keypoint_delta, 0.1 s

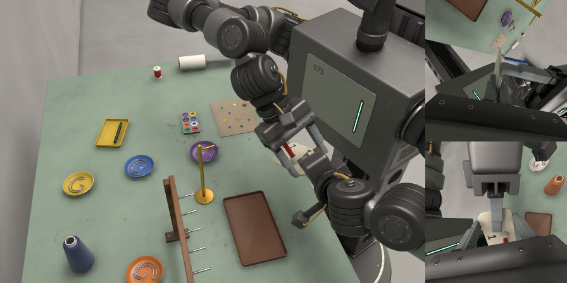R 169 619 548, 52 80 -31, -79 31 -52, 69. L 172 632 553, -13 47 87, -53 -78 34, 4. Base. Camera 1713, -3 71 70, 100 5 0

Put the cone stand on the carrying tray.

R499500500493504494508497504 L501500500487482509512519493 B500500500
